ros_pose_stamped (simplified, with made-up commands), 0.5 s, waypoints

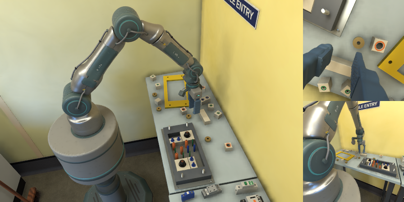R 564 -134 89, -1 0 -100, 16 99 0, 38. Base. Camera 40 -889 973, 27 69 -67, 89 -45 -11
pose: {position: {x: 0.5638, y: -0.1336, z: 0.0888}, orientation: {x: -0.081, y: -0.997, z: 0.002, w: 0.003}}
gripper: {position: 0.0375}
base: {forward: 0.0000, left: 0.0000, turn_left: 0.000}

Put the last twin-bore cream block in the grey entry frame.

pose: {position: {x: 0.6894, y: -0.0545, z: 0.0715}, orientation: {x: -0.014, y: -1.000, z: -0.003, w: 0.000}}
base: {forward: 0.0002, left: 0.0001, turn_left: 0.000}
